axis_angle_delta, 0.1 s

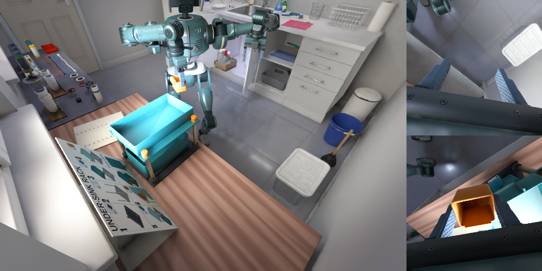R 542 -96 297, -1 1 -100, 96 28 -1, 62. L 360 330 280, 0 0 -100, 42 91 0, 79. Base. Camera 1347 -129 742, -69 12 -71, 18 98 0

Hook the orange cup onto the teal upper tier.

right position: 2.4 1.6 -0.7; rotation: 0.01 -0.06 1.00 9.0; gripper: 5.2
left position: 0.0 0.0 0.0
base: 0.0 0.0 0.0
